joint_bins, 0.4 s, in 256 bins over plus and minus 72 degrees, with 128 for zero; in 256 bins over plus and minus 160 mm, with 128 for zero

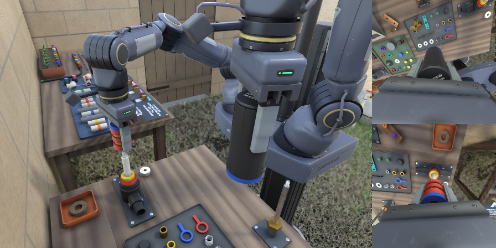R joints -7 65 46 49 -57 92 -149, 599 -5 211, 0 0 -100, 20 -98 1, 45. L joints -40 22 -54 73 -2 89 146, 469 293 371, 0 0 -100, -38 -93 0, 57. Torso joints 575. Base. Camera 694 496 556, -42 -74 -52, -87 49 0

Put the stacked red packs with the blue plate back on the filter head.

130 130 127 131 128 124 129 86 128 128 128 128 128 128 128 110 128 128 128 128
